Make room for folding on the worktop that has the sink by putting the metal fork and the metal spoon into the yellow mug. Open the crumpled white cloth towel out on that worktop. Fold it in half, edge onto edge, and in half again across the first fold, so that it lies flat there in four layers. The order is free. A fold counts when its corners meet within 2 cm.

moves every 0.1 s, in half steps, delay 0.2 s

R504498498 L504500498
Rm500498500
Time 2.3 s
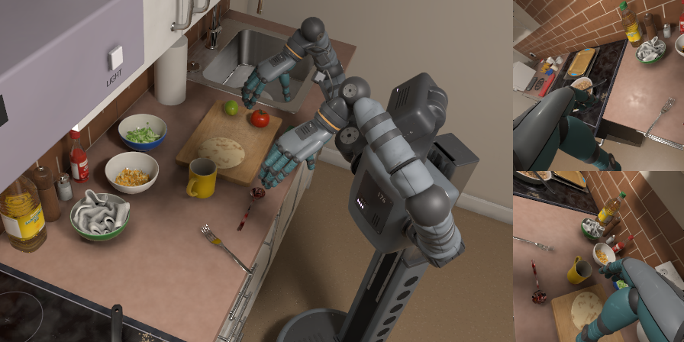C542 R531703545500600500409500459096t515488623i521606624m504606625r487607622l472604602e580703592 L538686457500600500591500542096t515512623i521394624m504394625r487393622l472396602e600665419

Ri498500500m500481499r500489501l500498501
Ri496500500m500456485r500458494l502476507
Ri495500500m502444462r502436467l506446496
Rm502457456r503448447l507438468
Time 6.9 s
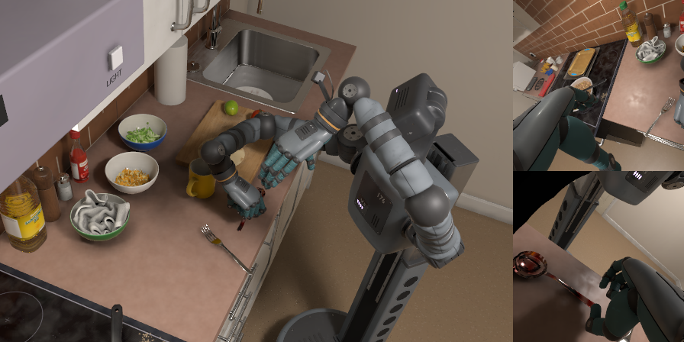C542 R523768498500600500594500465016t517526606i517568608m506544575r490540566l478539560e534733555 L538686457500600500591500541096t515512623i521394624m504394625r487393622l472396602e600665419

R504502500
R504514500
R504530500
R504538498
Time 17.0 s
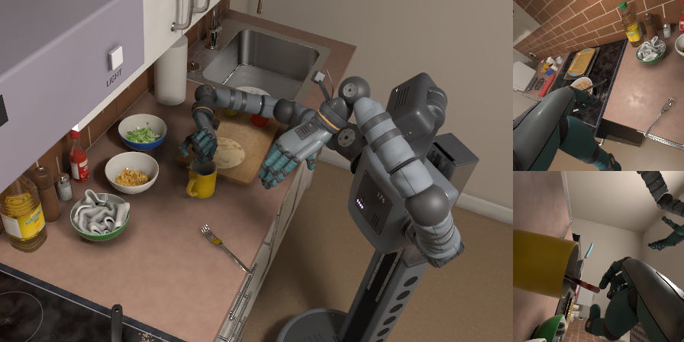C542 R481742520444541428573483434016t517525607i517568608m506544572r490543562l478541555e551734578 L538686457500600500591500542096t515512623i521394624m504394625r487393622l472396602e600665419

Rr500499502l500500501
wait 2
Rr500499501l501499501
hold
R505498502r500499501
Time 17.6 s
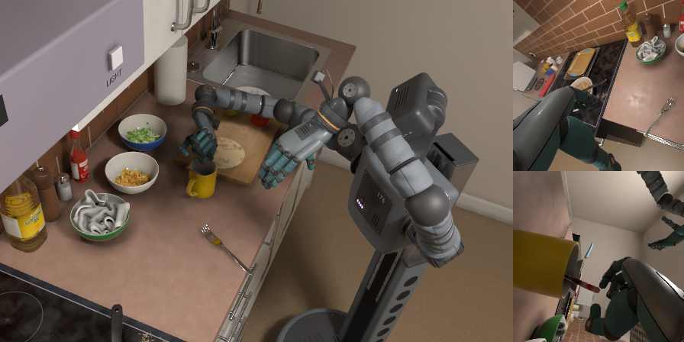C542 R481742520444541428573483434016t517526606i517568608m506544574r490541565l478541558e551734578 L538686457500600500591500542096t515512623i521394624m504394625r487393622l472396602e600665419

R512488509l500499501
R520476521e509496509
R529466528e514496513
R533458532e515492515
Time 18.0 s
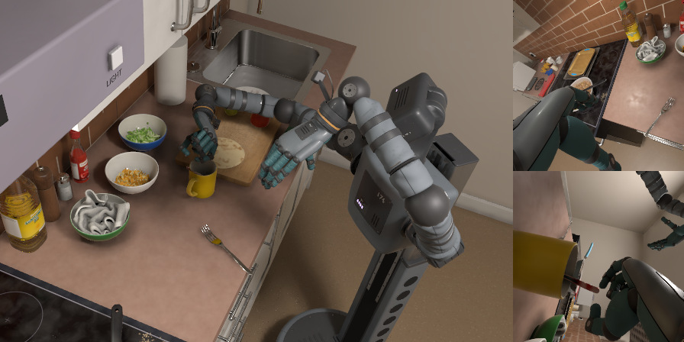C542 R481741521444541428573483434016t517526606i517568608m506544574r490540566l479540559e552733579 L538686457500600500591500542096t515512623i521394624m504394625r487393622l472396602e600665419

R532446535e513492511
R531436533e506492506
R525444525
R518458517
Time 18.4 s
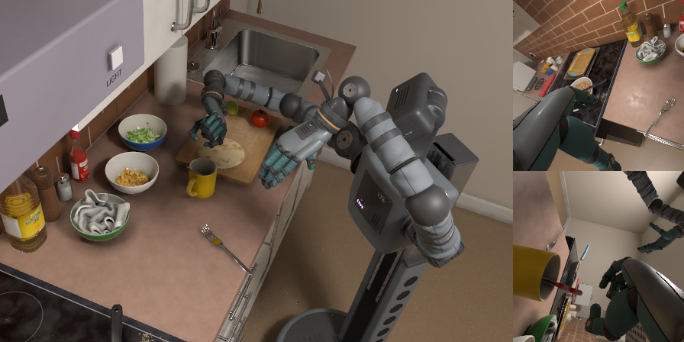C542 R487731529444540428573483434016t517526606i517568608m506544574r490540566l478539559e556731582 L538686457500600500591500541096t515512623i521394624m504394625r487393622l472396602e600665419

R513478507
R507494501
hold
hold
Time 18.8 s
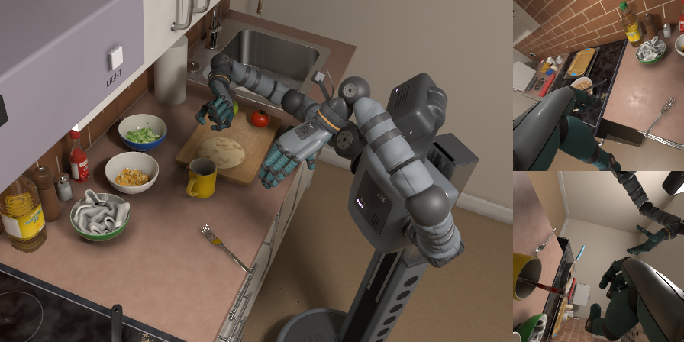C542 R490722533444541428573483434016t517526606i517568608m506544574r490540566l478539559e557729583 L538686457500600500591500542096t515512623i521394624m504394625r487393622l472396602e600665419

R510500485500508491500e513502507
R517500473502518483500e523508513
R526500463504524478500e524524510
R530498454505530472500
R531496452505534468500
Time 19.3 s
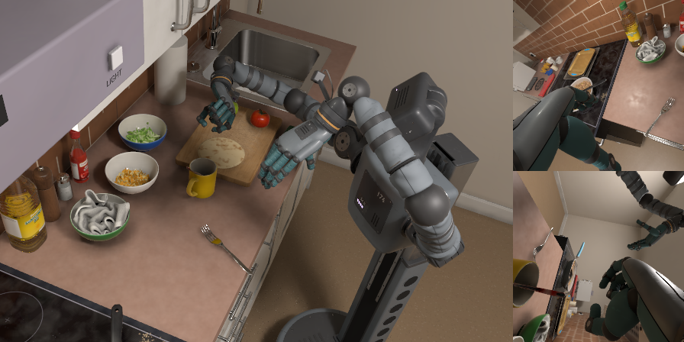C542 R492722531442545432567479429016t517526606i517568608m506544574r490540566l478539559e559729585 L538686457500600500591500541096t515512623i521394624m504394625r487393622l472396602e600665419

R531496452504536469500
R530500450504536469500
R529502448504534469500
R530504445503534467500
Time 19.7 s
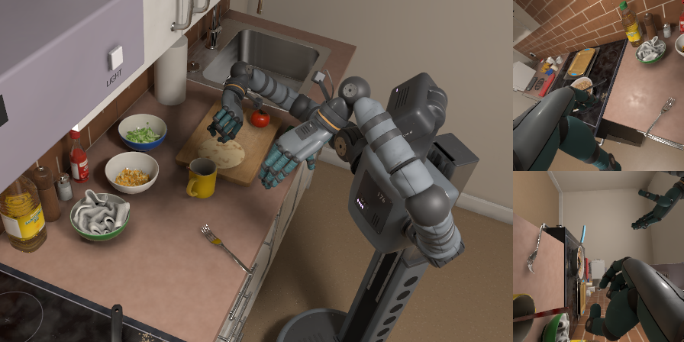C542 R497723521439561449541469414016t517526606i517568608m506544574r490540566l478539559e563735586 L538686457500600500591500542096t515512623i521394624m504394625r487393622l472396602e600665419

R531510443504536466500
R529514439504534466500
R527520436503534467500
R528528433504536469500
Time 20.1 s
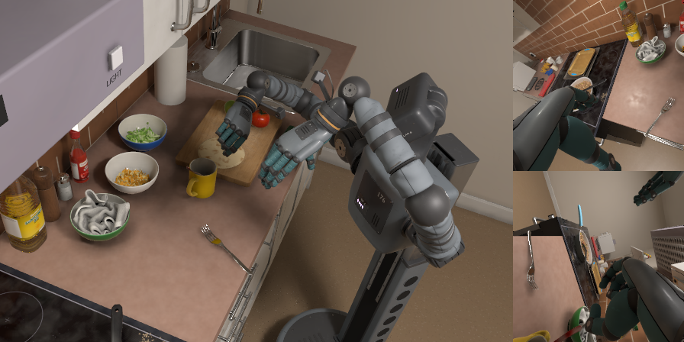C542 R503725510445577468508467406016t517526606i517568608m506544574r490540566l478539559e564728588 L538686457500600500591500542096t515512623i521394624m504394625r487393622l472396602e600665419

R527534428504536469500
R527542424504534469500e471374450
R527550420504534469500e458384425
R526554418504532469500e449404405
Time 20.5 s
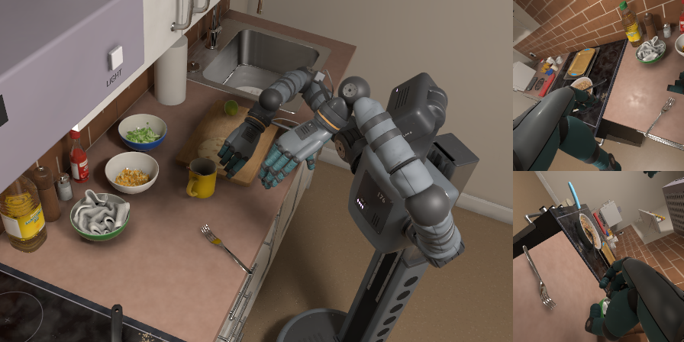C542 R509732495460590484475472407016t517526606i517568608m506544574r490540566l478539559e561706585 L538686457500600500591500542096t515512623i521394624m504394625r487393622l472396602e600665419

R525556416502532470500e446424391
R524560419501532472500e446448383
R524562426502530474500e443486394
R519568442502526478500e441524416
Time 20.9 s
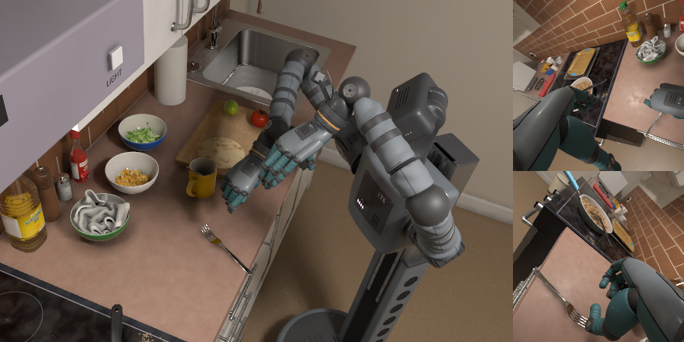C542 R516744478480598495448485416016t517526606i517568608m506544574r490540566l478539559e550683564 L538686457500600500591500542096t515512623i521394624m504394625r487393622l472396602e600665419

R514574458502520483500e450536432
R510568472501514488500e463532445
R508552482499510494500e476526463
R505532493
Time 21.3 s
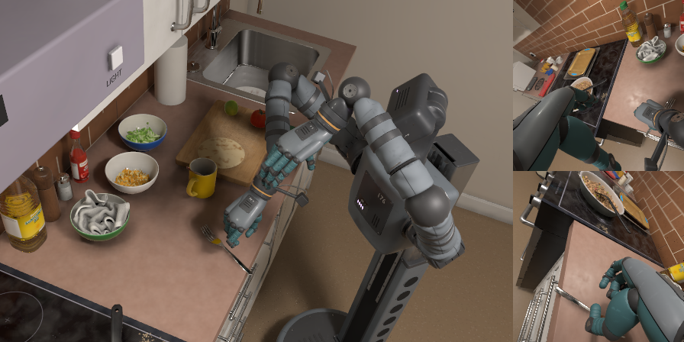C542 R520760464496600500432498427016t517526606i517568608m506544574r490540566l478539559e539685544 L538686457500600500591500542096t515512623i521394624m504394625r487393622l472396602e600665420

R504512498499502498500
hold
hold
hold
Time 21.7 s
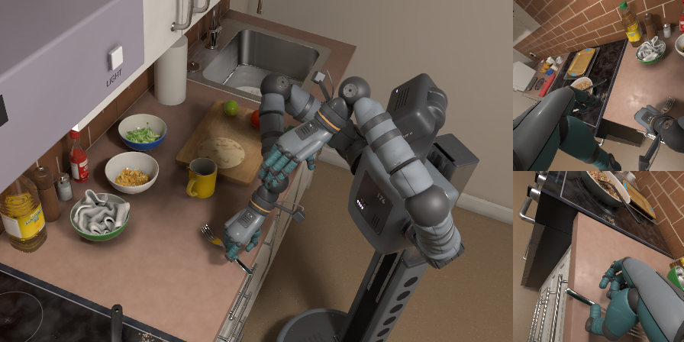C542 R521768462500600500428500430016t517526606i517568608m506544574r490540566l478539559e535689540 L538686457500600500591500542096t515512623i521394624m504394625r487393622l472396602e600665420

hold
hold
R501498502
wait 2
R502514499
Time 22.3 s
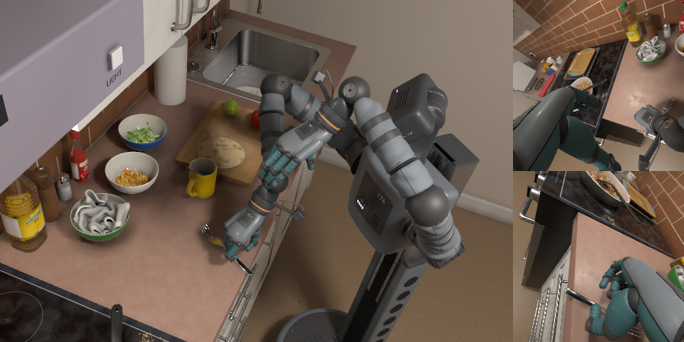C542 R521768462500600500428500430016t517526606i517568608m506544574r490540566l478539559e535689540 L538686457500600500591500542096t515512623i521394624m504394625r487393622l472396602e600665420

R502530499
R503540501
R503542501
R503534501
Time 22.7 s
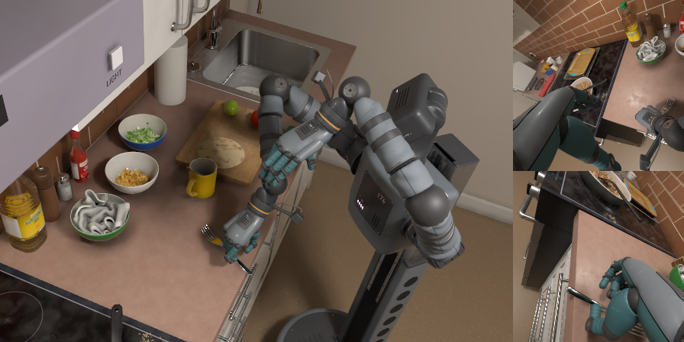C542 R521771462500600500428500430016t517526606i517568608m506544574r490540566l478539559e534691539 L538686457500600500591500542096t515512623i521394624m504394625r487393622l472396602e600665420

R503522501
R503510501
hold
R504502500
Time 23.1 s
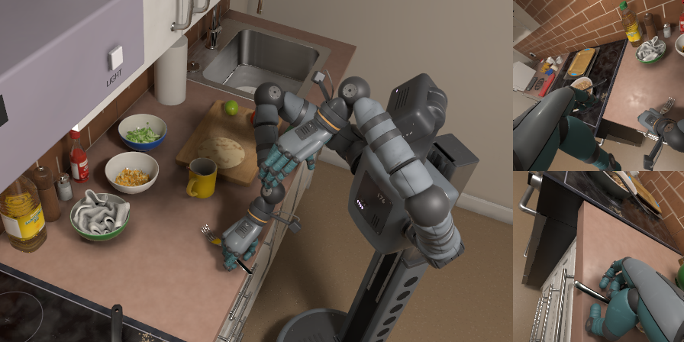C542 R521778462500600500428500430016t517526606i517568608m506544574r490540566l478539559e532696537 L538686457500600500591500542096t515512623i521394624m504394625r487393622l472396602e600665420

Ri500501500
Rt500503500i500498501
Rt500505500i500496501
hold
Ri500495500
Rt500502500i500495500
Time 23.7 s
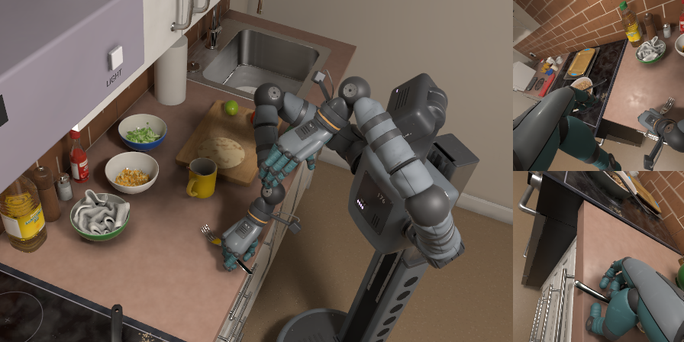C542 R521779462500600499428499430013t517528606i517567607m506544574r490540566l478539559e532696537 L538686457500600500591500542096t515512623i521394624m504394625r487393622l472396602e600665420

hold
Rt500502500i500496500
Rt500502500i500496500
Rt500503500i500496500
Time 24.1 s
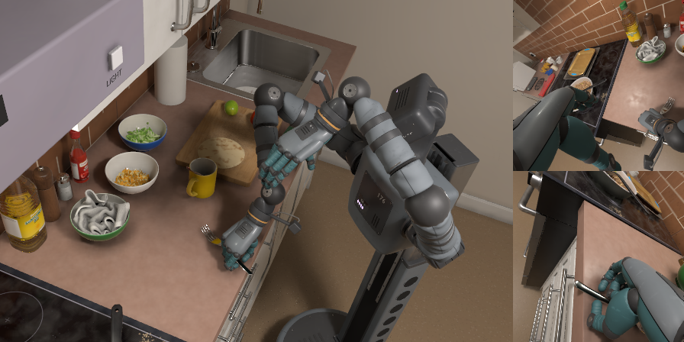C542 R521779462500600499428500430007t517531606i518561607m506544574r490540566l478539559e532696537 L538686457500600500591500542096t515512623i521394624m504394625r487393622l472396602e600665420

Rt500503500i500496501
R503502501t500503500i500496501
Rt500503500i500496501
Rt500499499i500499499
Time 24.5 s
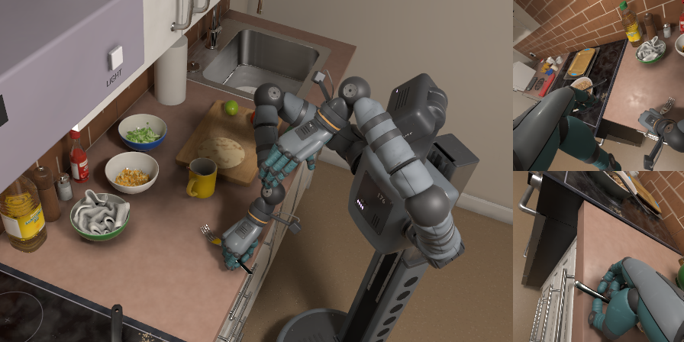C542 R521779462500600499428500430002t517534606i518558607m506544574r490540566l478539559e532696537 L538686457500600500591500542096t515512623i521394624m504394625r487393622l472396602e600665420

Rt501502498i501498498m500500499r500500499l501500499
Ri501497498m500500497r500500497l501501497
Rt501503499
Rt500503499m500500497r500500497
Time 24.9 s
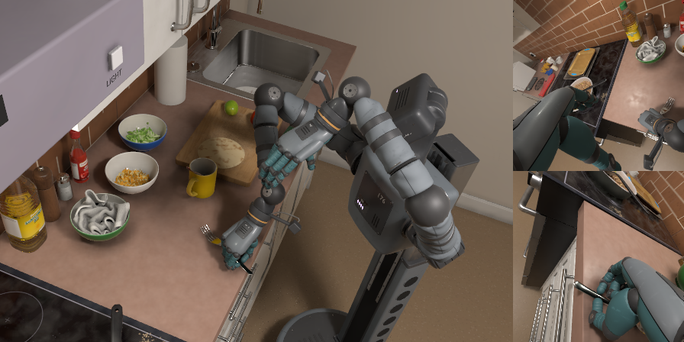C542 R521779462500600499428500430001t517534606i519556607m506544574r490540566l478539559e532696537 L538686457500600500591500542096t515512623i521394624m504394625r487393622l472396602e600665420

Ri500497499m500500497r500500497l500500498
Rm500500497l500500498
R504500500m500500497r500501498
R503492501499500498500
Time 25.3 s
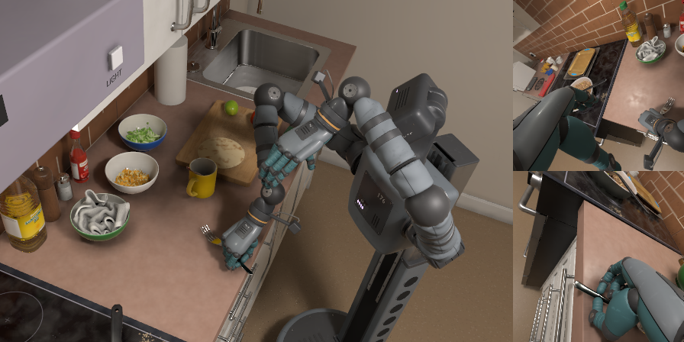C542 R521779462500600499428500430000t518535606i519556607m506544569r490540562l479540556e532696537 L538686457500600500591500542096t515512623i521394624m504394625r487393622l472396602e600665420

R501482502495500496500
R498476501492500493500t500503499m500500499r500501499l500501499
R498472501490502490500i500497499
R493464504485504485500t501504499i501496499r500501498
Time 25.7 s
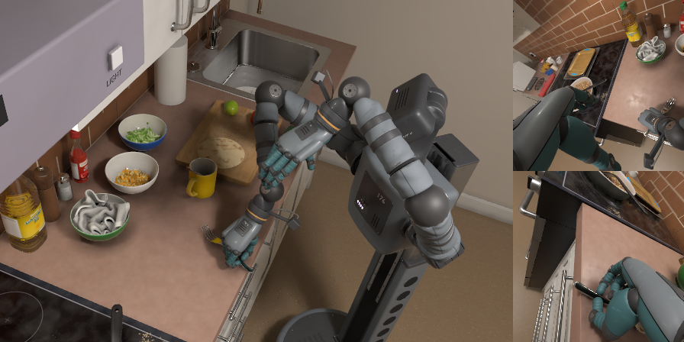C542 R521776462502600497428500430000t518535606i519555607m506544567r490541560l479540554e532695539 L538686457500600500591500542096t515512623i521394624m504394625r487393622l472396602e600665420

R491460505482504483500t501505498i501495498m500501498l500500499
R488458507478506480500
R486460508475508479500t501506497m500501498r499501498l500501498
R484464509475508479500
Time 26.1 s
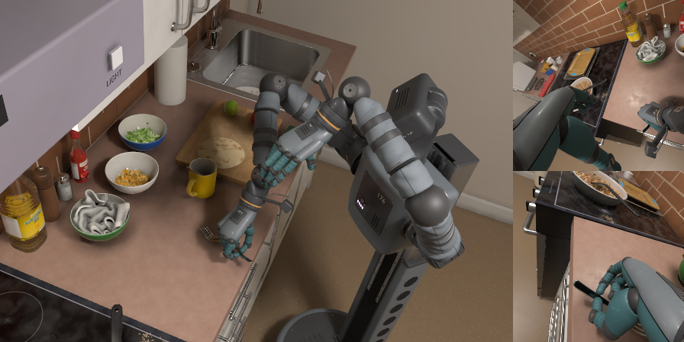C542 R519768463514598485426500432000t518535607i519555608m506544566r490542559l478541553e535693547 L538686457500600500591500541096t515512623i521394624m504394625r487393622l472396602e600665420

R482466509474508477500
R481468510473510478500t500506497m500500498r500501499e510518535
R482470512473512480500
R483472514474512482500
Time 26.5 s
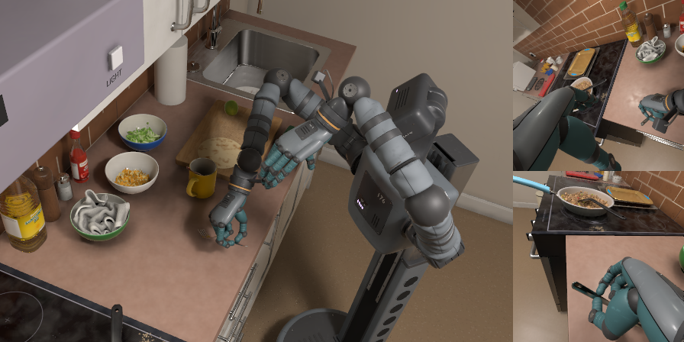C542 R515760464529589464422500437000t518535607i519554607m506545564r490543557l478542552e538695557 L538686457500600500591500541096t515512623i521394624m504394625r487393622l472396602e600665420

R483474514474512482500e509534534
R482472517474514482500e512528530
R483466518475514484500e515522528
R488454520478512489500e519510526
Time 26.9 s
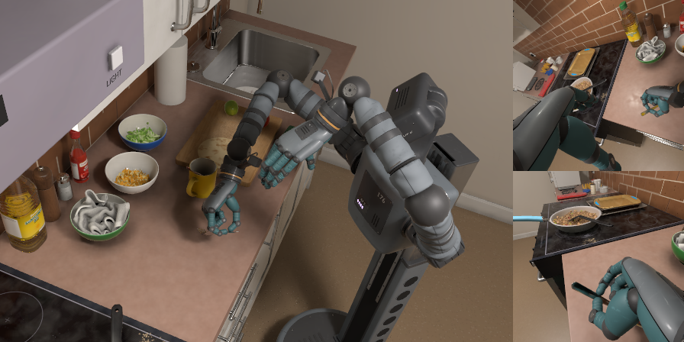C542 R510753467536575444416500445000t517535607i519554607m506545562r490543556l478542551e541701565 L538686457500600500591500541096t515512623i521394624m504394625r487393622l472396602e600665419

R493440520483510493500e519502524
R499432519487508498500
R501430520491508500500
R502430524491508500500
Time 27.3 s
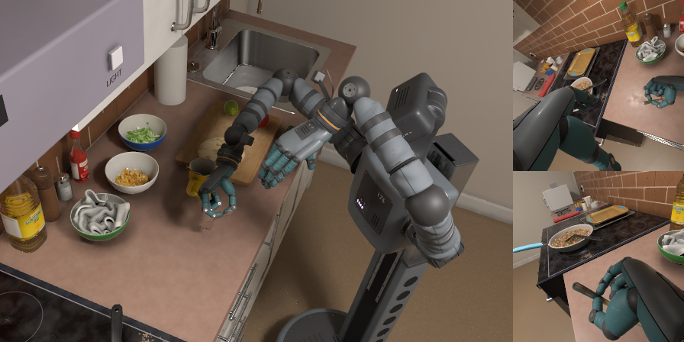C542 R507742471536562430412499453000t517535607i519554607m506545562r490543556l478542551e545704572 L538686457500600500591500541096t515512623i521394624m504394625r487393622l472396602e600665419

R500432530491508500500
R498432539491508500500
R496432548489510501500
R495438555489510501500t501507496i500497499r500500499l500500499
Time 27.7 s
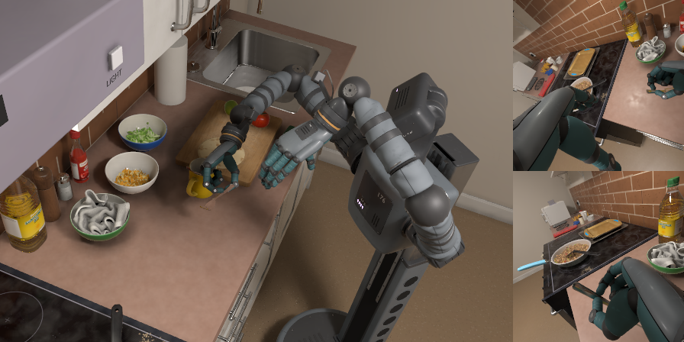C542 R506726477531557424409495459000t517535607i519554607m506545562r490543556l478542551e551704578 L538686457500600500591500542096t515512623i521394624m504394625r487393622l472396602e600665419

R495448562489508501500
R492464570489508501500
R490482578489508501500
R489494581492508502500
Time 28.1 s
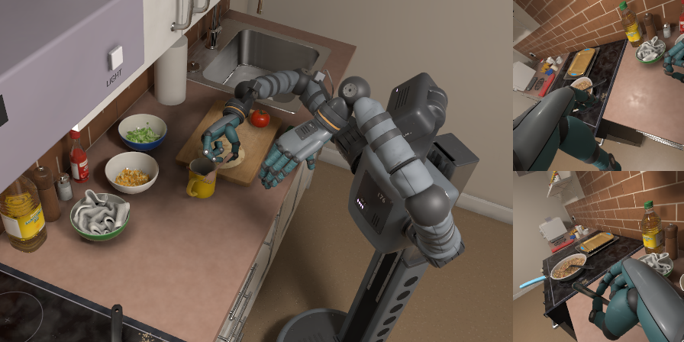C542 R504713490525551417406491467000t517536607i519554607m506545562r490543556l478542551e558711584 L538686457500600500591500541096t515512623i521394624m504394625r487393622l472396602e600665419

R491502580494506501500
R494506565494504501500
R495504546496504500500
R499502523
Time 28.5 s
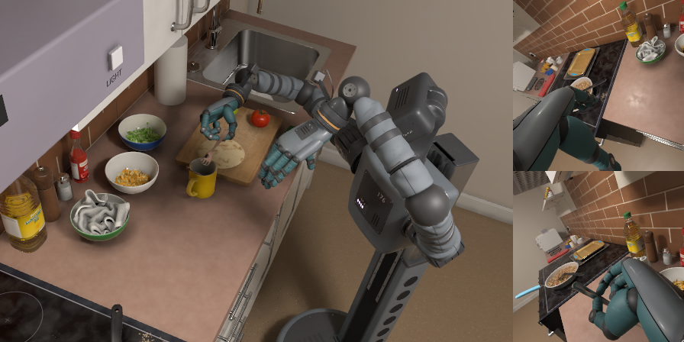C542 R500712508519545413404489473000t517536607i519554607m506545562r490543556l478542551e565723589 L538686457500600500591500542096t515512623i521394624m504394625r487393622l472396602e600665419

R503500505
hold
hold
hold
hold
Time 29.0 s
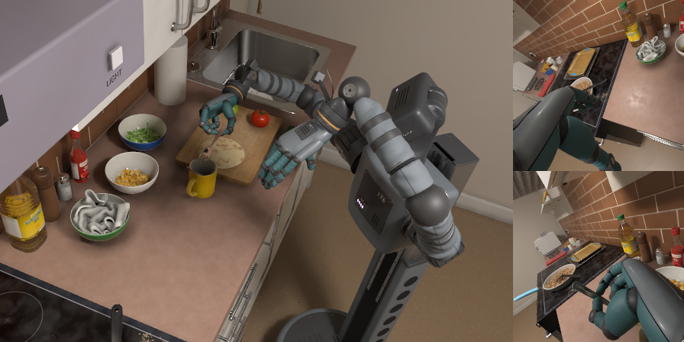C542 R499713513518544412404488474000t517536607i519554607m506545562r490543556l478542551e567727589 L538686457500600500591500542096t515512623i521394624m504394625r487393622l472396602e600665419

hold
R505498497
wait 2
R504498500
hold
R506504506493500499500
R509514518484498495500
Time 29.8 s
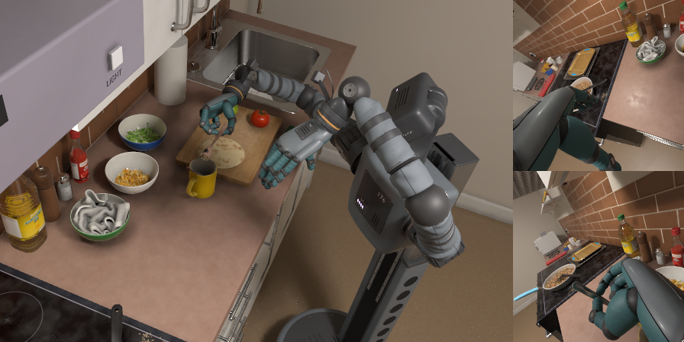C542 R500713513518544412404488474000t517536607i519554607m506545562r490543556l478542551e567727589 L538686457500600500591500542096t515512623i521394624m504394625r487393622l472396602e600665419

R514528526480496493500
R515538528479496491500e525544500
R510544522485498492500e525536500
R504552512e518524499
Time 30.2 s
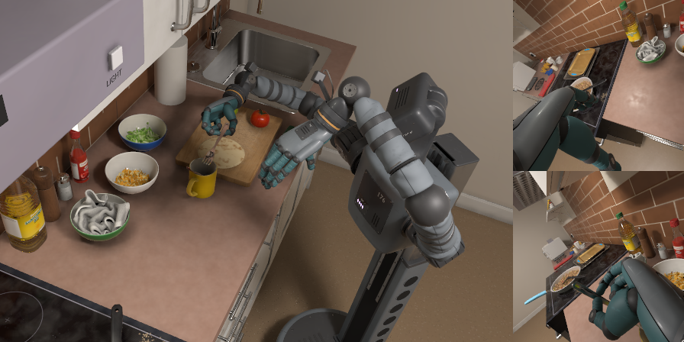C542 R501717517521532408404490474000t517536607i519554607m506545562r490543556l478542551e570733589 L538686457500600500591500542096t515512623i521394624m504394625r487393622l472396602e600665419

R501552502
R500548500
R497542499t501507495i500498500
R497542499500500500500
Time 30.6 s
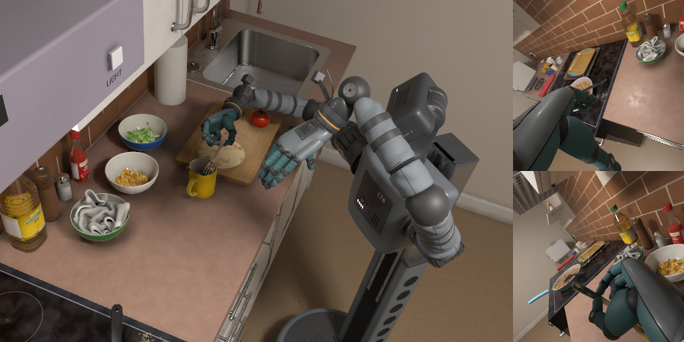C542 R502728519523527406404491474000t517536607i519554607m506545562r490543556l478542551e574740589 L538686457500600500591500542096t515512623i521394624m504394625r487393622l472396602e600665419

R496538497
R496534497
R499524498
hold
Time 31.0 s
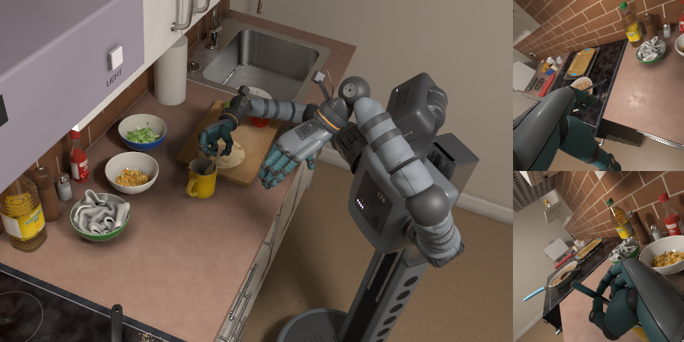C542 R500738519523527406404491474000t517536606i519555608m506545562r490543556l478542551e575744588 L538686457500600500591500542096t515512623i521394624m504394625r487393622l472396602e600665419

hold
hold
R504500498t501503498i501498499
Rt500500501i500499500
Rt500499500i500501500
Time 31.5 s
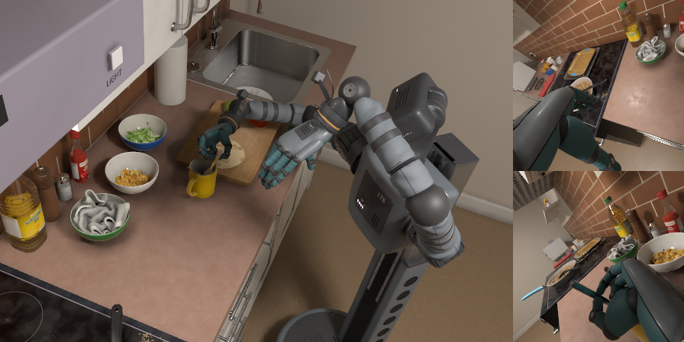C542 R500740519523527406404491474000t517536606i519555608m506545562r490543556l478542551e575745588 L538686457500600500591500542096t515512623i521394624m504394625r487393622l472396602e600665419

Rt500498499i499502500
Rt500498499i499503500
Rt500496500i499506500m500499502r500499501l500499501
Rt500491501i499511500m500499506r500499502
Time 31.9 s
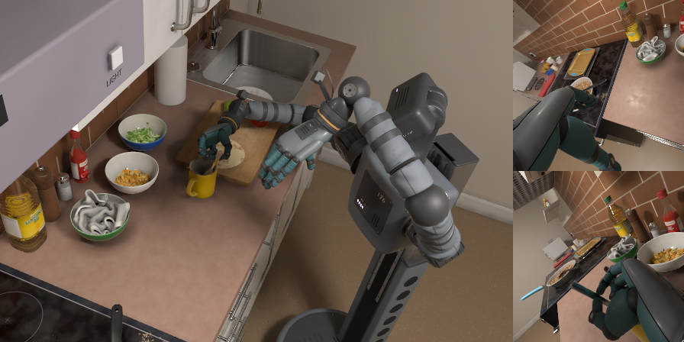C542 R500740519523527406404491474001t517535607i519556608m506545562r490543556l478542551e575745588 L538686457500600500591500542096t515512623i521394624m504394625r487393622l472396602e600665419

Rt500493500m500499508r500498506l500499504
Rm500499507r500499504l502497505
Rt500499500m500500506r500498507l501499506
Rr500499505l501500503
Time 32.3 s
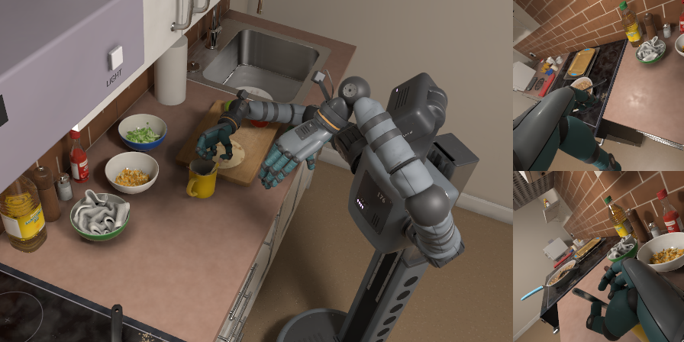C542 R500740519523527406404491474013t517527607i518565608m506544568r490542558l477541552e575745588 L538686457500600500591500542096t515512623i521394624m504394625r487393622l472396602e600665419

Rr500499504l500501503
Rm500500501r500500502l500500502
hold
hold
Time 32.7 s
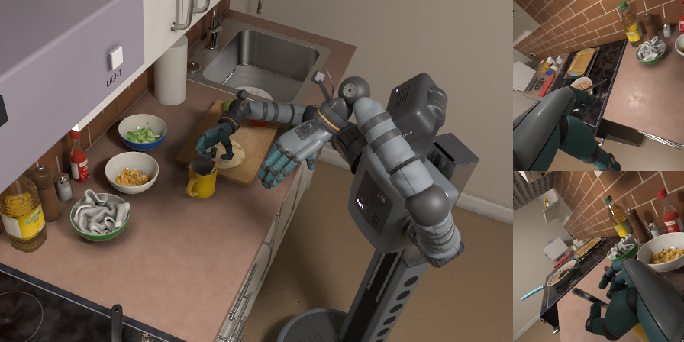C542 R500740519523527406404491474015t517526607i517567608m506544573r490540565l478540558e575745588 L538686457500600500591500542096t515512623i521394624m504394625r487393622l472396602e600665419

hold
R503492505
R500480516
R496466527e491480505
R495450532e489474506
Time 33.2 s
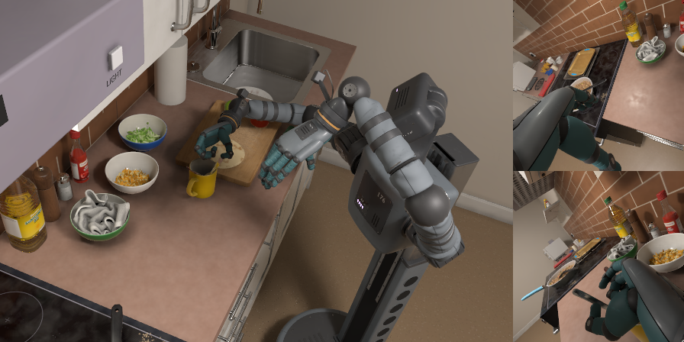C542 R500739520523527406404491474015t517526607i517567608m506543574r490540566l478539559e575745588 L538686457500600500591500542096t515512623i521394624m504394625r487393622l472396602e600665419

R496436527507502501500e488468507
R500418513513504502500e483460507
R498416496519508501500e479448507
R495428482525510500500
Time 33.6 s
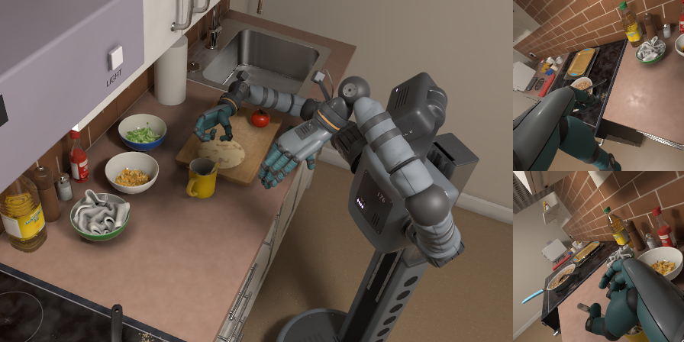C542 R498727527521530407404491475015t517526607i517567608m506543574r490540566l478539559e573739589 L538686457500600500591500541096t515512623i521394624m504394625r487393622l472396602e600665419

R494442472528512501500
R492454468529512503500
R492462468527512504500
R491466471524512503500
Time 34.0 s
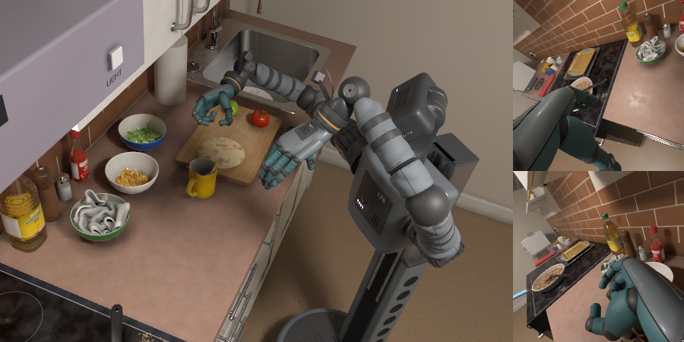C542 R496713523514548413402495482015t517526607i517567608m506543574r490540566l478539559e568728590 L538686457500600500591500542096t515512623i521394624m504394625r487393622l472396602e600665419

R496476480517508502500
R501490490
hold
R502500499500500500500
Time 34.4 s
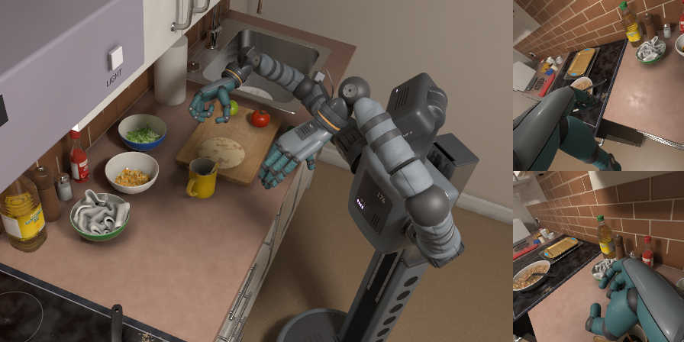C542 R493708518507561421401496488015t517526607i517567608m506543574r490540566l478539559e563718588 L538686457500600500591500542096t515512623i521394624m504394625r487393622l472396602e600665419

hold
R504498498
hold
hold
hold
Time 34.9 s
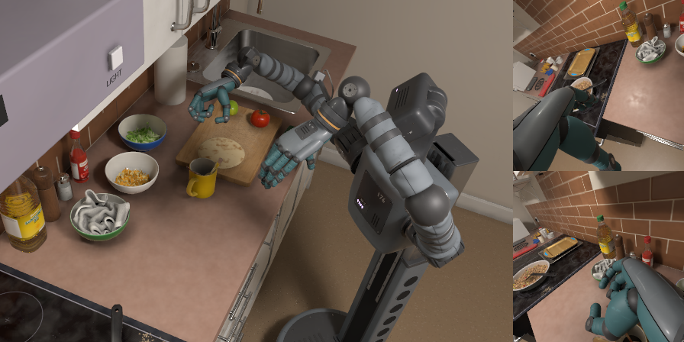C542 R493708518507561421401496488015t517526607i517567608m506543574r490540566l478539559e563717588 L538686457500600500591500542096t515512623i521394624m504394625r487393622l472396602e600665419

hold
hold
hold
hold
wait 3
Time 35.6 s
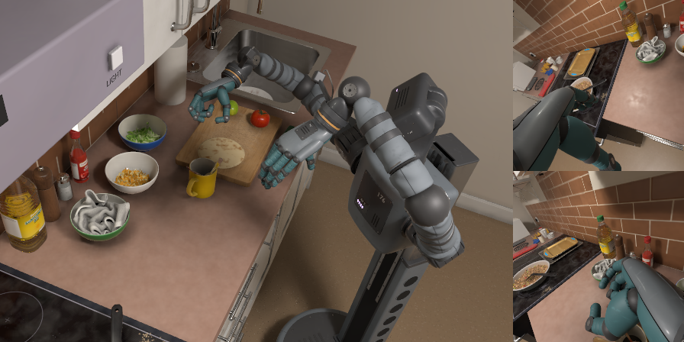C542 R493708518507561421401496488015t517526607i517567608m506543574r490540566l478539559e563717588 L538686457500600500591500542096t515512623i521394624m504394625r487393622l472396602e600665419

hold
hold
R503500501
hold
hold
hold
R504498498
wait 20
R504500498501500497500
hold
R504500500
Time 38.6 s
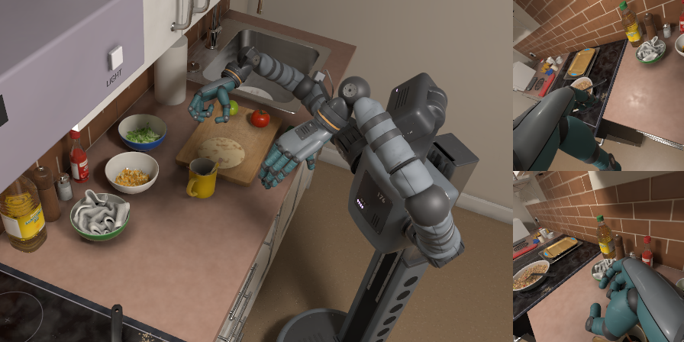C542 R493708518507561421401496488015t517526607i517567608m506543574r490540566l478539559e563717588 L538686457500600500591500542096t515512623i521394624m504394625r487393622l472396602e600665419

R507500501499502498500
R508500502500502496500
R508500502
R510500501500502496500
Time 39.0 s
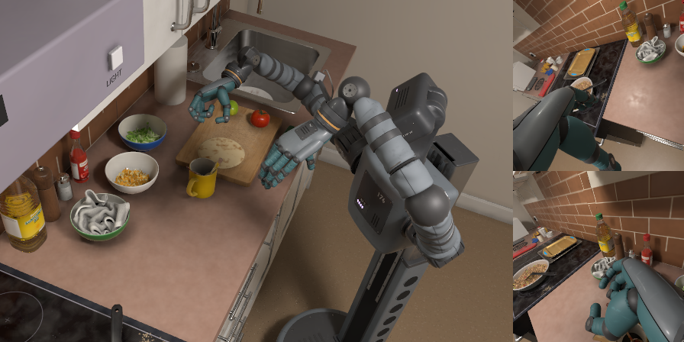C542 R494708518508561421401498489015t517526607i517567608m506543574r490540566l478539559e563717588 L538686457500600500591500542096t515512623i521394624m504394625r487393622l472396602e600665419

R510502501499502494500
R510502501499500494500
R510502501499502494500
R510502501501502493500
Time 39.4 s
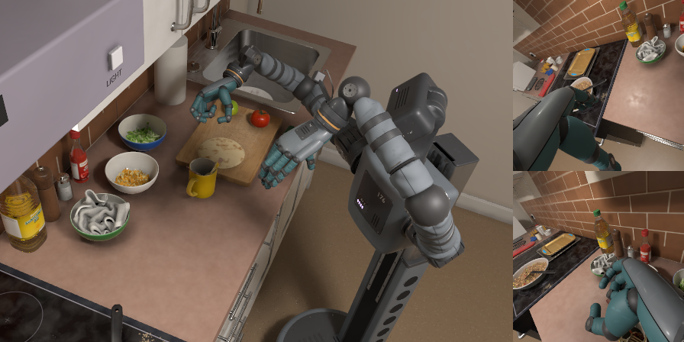C542 R495709519510560421401502489015t517526607i517567608m506543574r490540566l478539559e563718588 L538686457500600500591500542096t515512623i521394624m504394625r487393622l472396602e600665419

R512502501501500493500
R513504500501500493500e500502500
R513504500500502491500e500502500
R512504498500502491500e500500500
